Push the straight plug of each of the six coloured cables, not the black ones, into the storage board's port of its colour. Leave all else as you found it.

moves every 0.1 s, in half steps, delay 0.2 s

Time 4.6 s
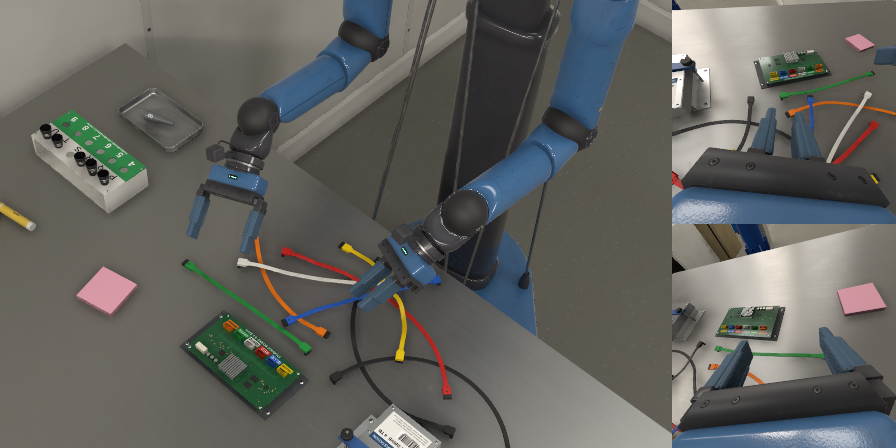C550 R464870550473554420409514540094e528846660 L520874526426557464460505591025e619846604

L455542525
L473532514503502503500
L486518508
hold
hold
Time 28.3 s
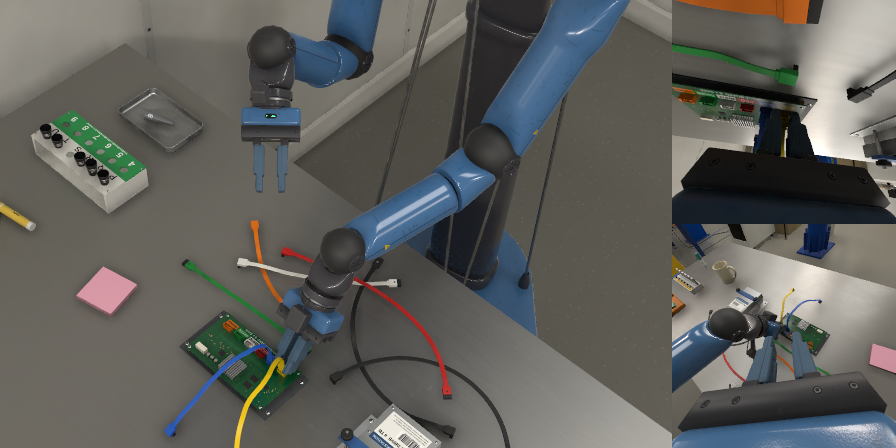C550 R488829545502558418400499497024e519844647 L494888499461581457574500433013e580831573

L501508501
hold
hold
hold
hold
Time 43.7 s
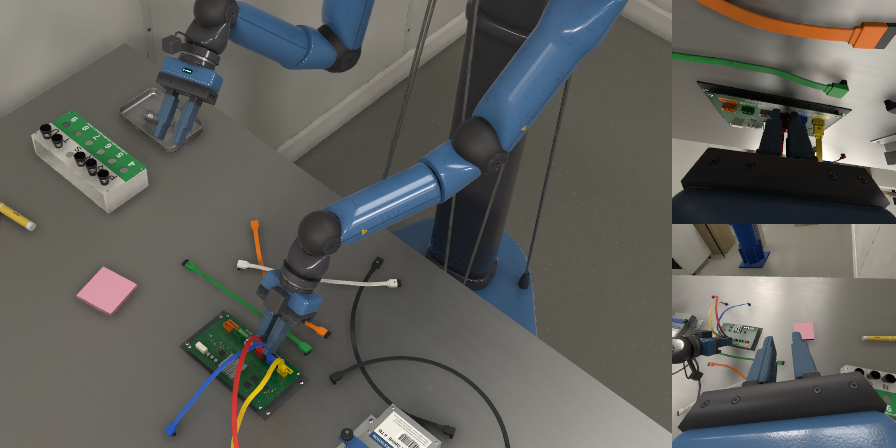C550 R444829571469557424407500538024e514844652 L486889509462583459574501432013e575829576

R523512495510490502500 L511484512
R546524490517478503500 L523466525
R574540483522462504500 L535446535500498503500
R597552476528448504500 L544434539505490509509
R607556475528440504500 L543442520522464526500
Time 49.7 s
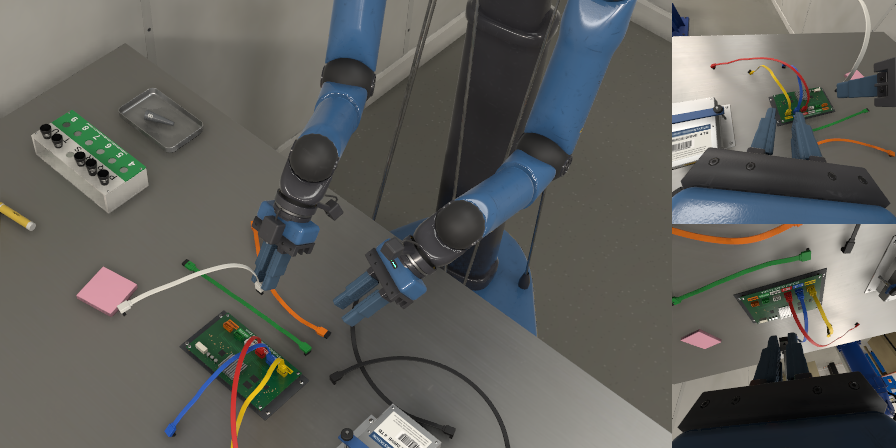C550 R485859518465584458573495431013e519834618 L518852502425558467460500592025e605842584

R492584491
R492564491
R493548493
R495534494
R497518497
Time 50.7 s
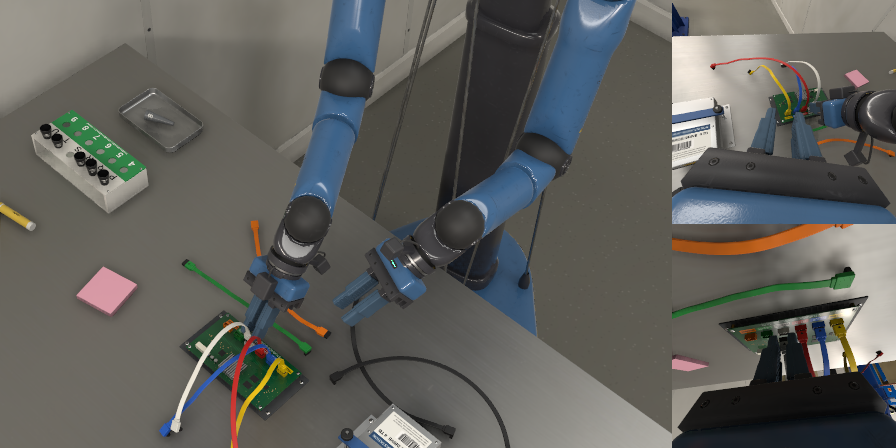C550 R481885513462583459574501433013e519833616 L517852502425558467460500592025e605842584

R504504502
R503506500497498500500
R501506501
R500510503
R503514503
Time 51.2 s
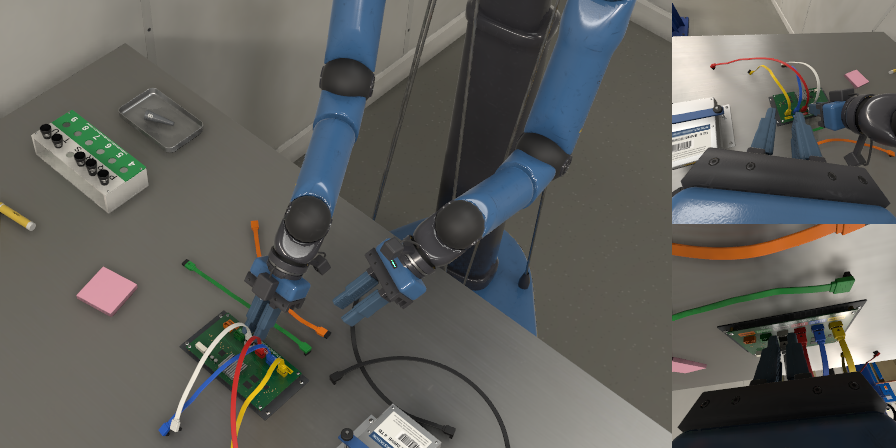C550 R481886513463582457575499434013e519834617 L517852502425558467460500592025e605842584

R503518503
R503524503
R504528504
R503532506504500496500
L497502497
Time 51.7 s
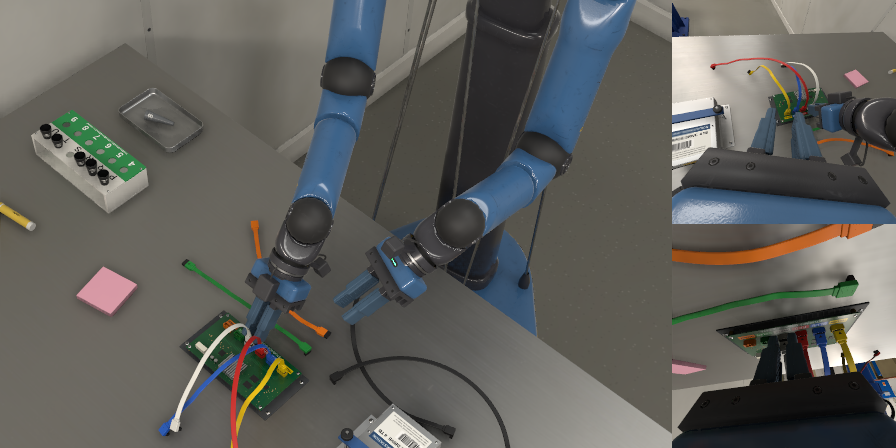C550 R481888514461581455575499434013e519834617 L518851503425558467460500592025e605842584

hold
R503514503
R501506501
hold
R501504501
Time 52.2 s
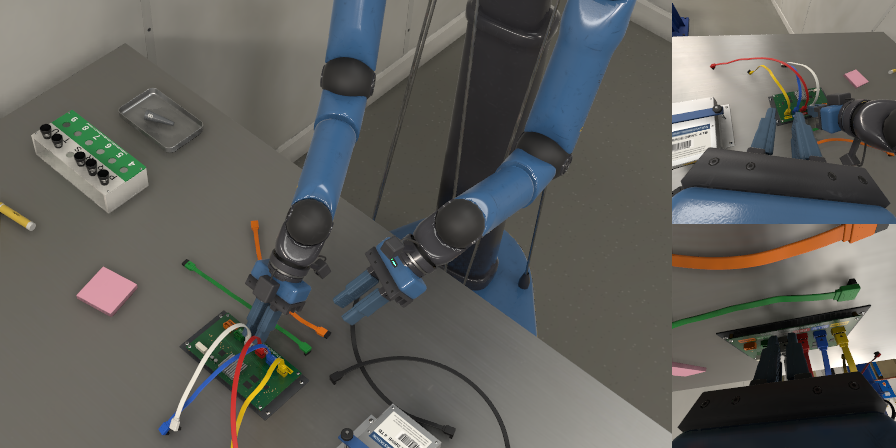C550 R481888514462581456575499433013e519834617 L517852503425558467460500592025e605842584

hold
hold
R500500500
R500496500500500500500
hold
hold
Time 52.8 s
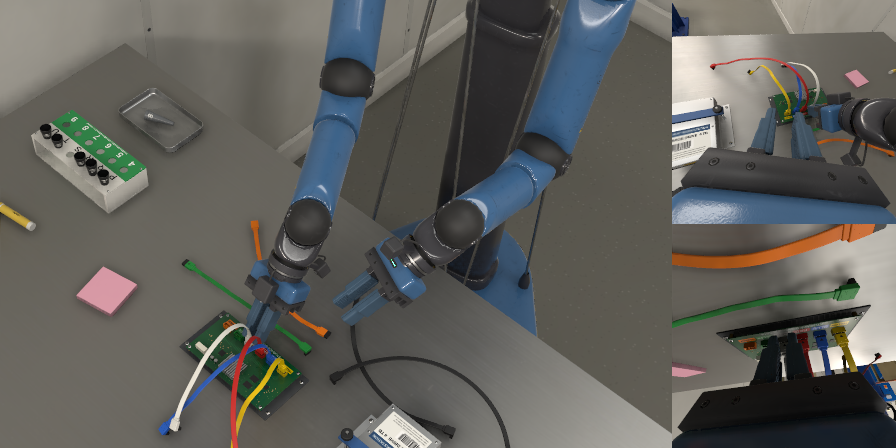C550 R481888514463582457575499434013e519834617 L517852502425558467460500592025e605842584

R500498500 L501498501
R500498500499500501510
R500500500500500500503
R503496503
R511484512
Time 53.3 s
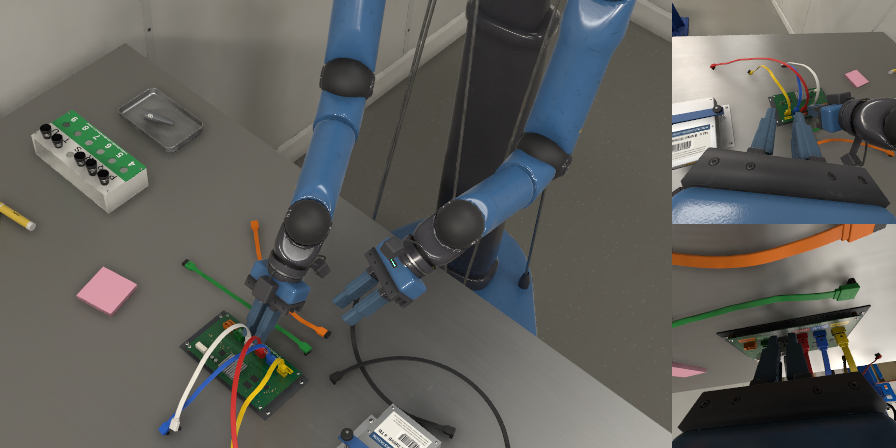C550 R481888514463582457575499433013e519834617 L517851502425558467460500592025e605842584

R522468524
R534450534
R534442542505494506500
R509452548527476521500
R481468550552456536509
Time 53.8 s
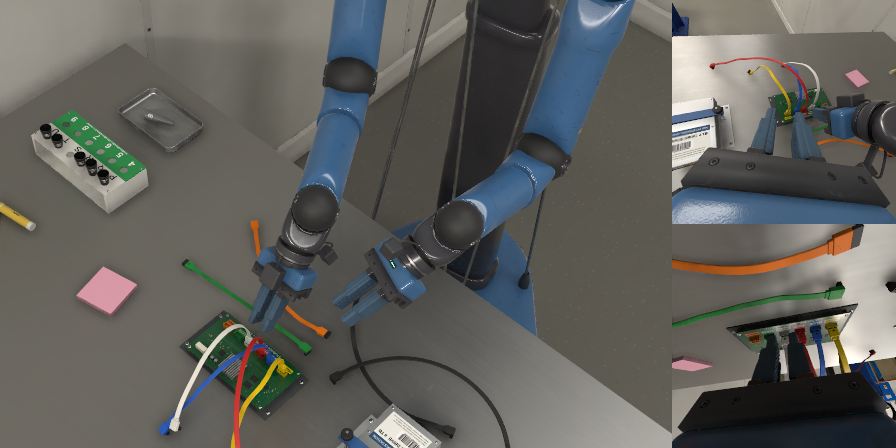C550 R486880519463582457575500434016e522838624 L517852502425558467460500592025e605842584

R464484547566446539500
R457492542572444537500
R454494542577442533500
R454494542580442527500
R454494542581444523500
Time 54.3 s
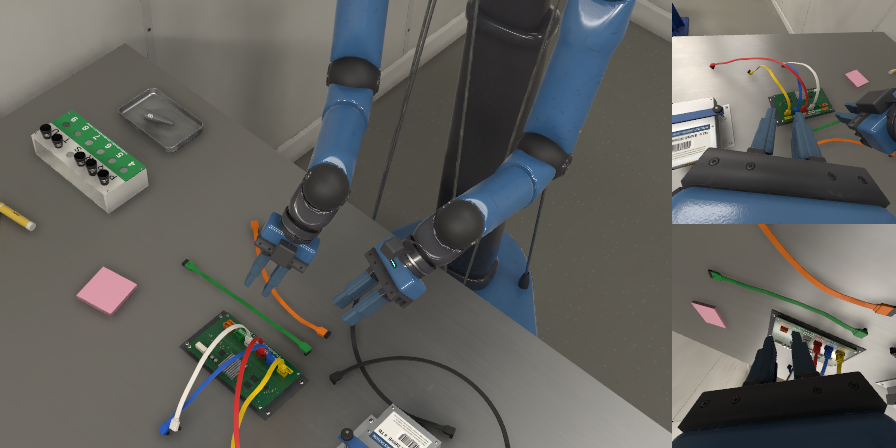C550 R480873532449584482586549487025e521836620 L517852502425558467460500592025e605842584

R456494544581446520500
R457500542583450513500
R457510539583456505500
R463530534575470499500
R472546526564484495500
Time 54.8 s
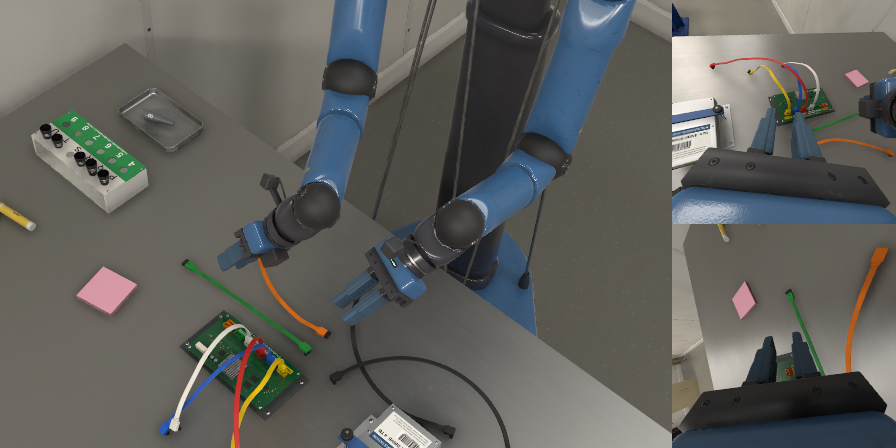C550 R468872543436575512565545562025e520832614 L517851502425558467460500592025e605842584

R481544518547492495500
R487536512530498497500
R494522508516500496500
hold
R501500501500500500500
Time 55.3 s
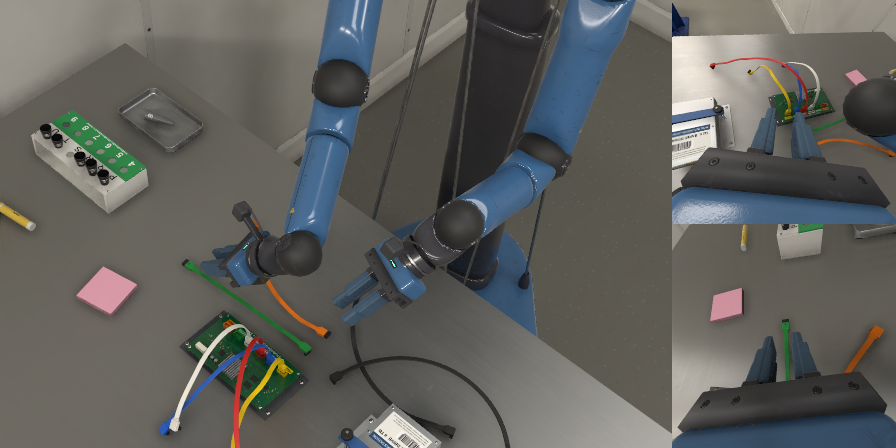C550 R461883549434562541553501585025e515820599 L517852502425558467460500592025e605842584

R501500501
hold
R500500500
hold
R490504507
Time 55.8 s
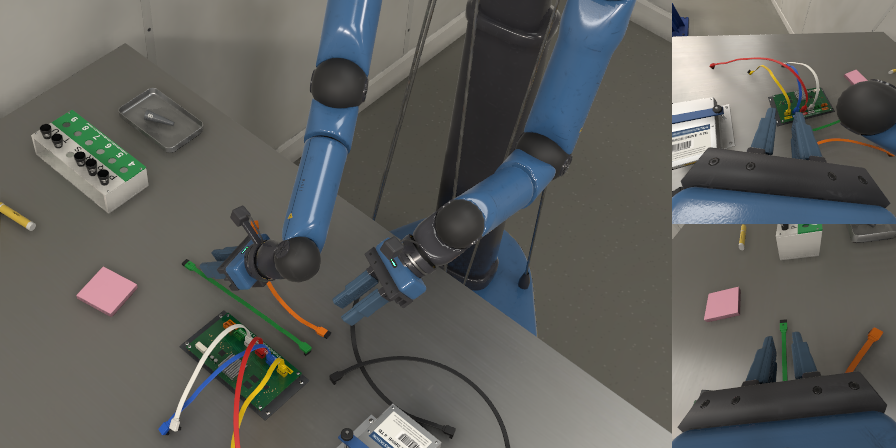C550 R461884550434562542553500585025e515820599 L517851502425558467460500592025e605842584

R475510517
R462516524
R455522528500498500500
R462524524
R477524516
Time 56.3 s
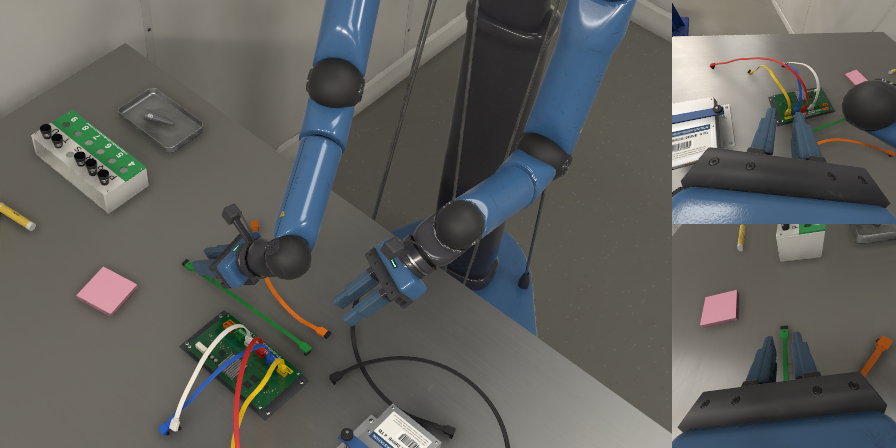C550 R454887553434562541553500585025e512822602 L517851502425558467460500592025e605842584

R490520507
R497512503500500500475
R500506500
hold
hold
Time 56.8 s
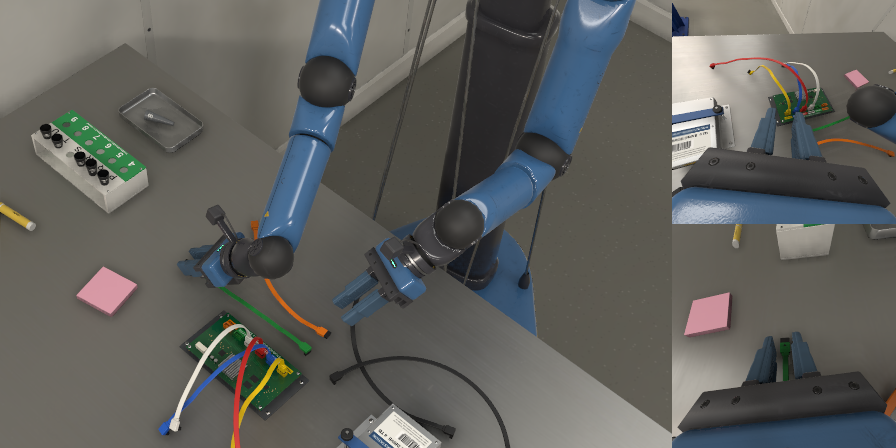C550 R449892556434562541553500585024e510821601 L517852502425558467460500592025e605842584

hold
R499484501
R499462501497500500500
R499442499491498502500
R497430500486496505500
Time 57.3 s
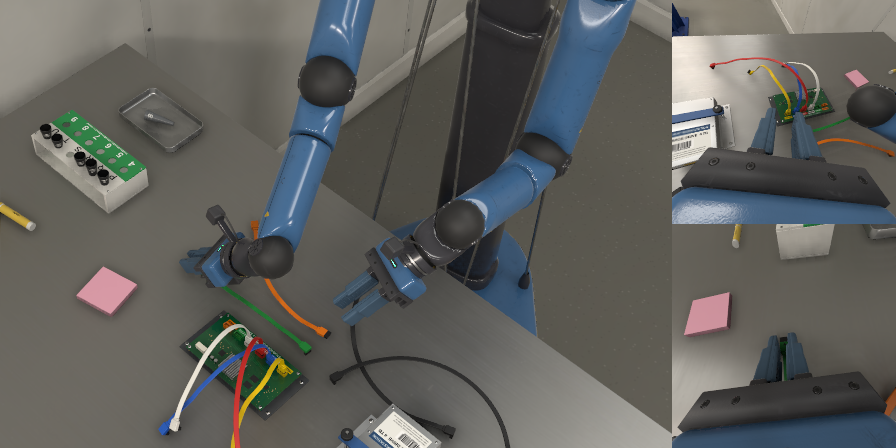C550 R449891556434562541553500585013e510822602 L517852502425558467460500592025e605842584

R497420500481496506500
R494408500476496509500
R492396500470496512500
R490386498460500513500
R489380497447504513500
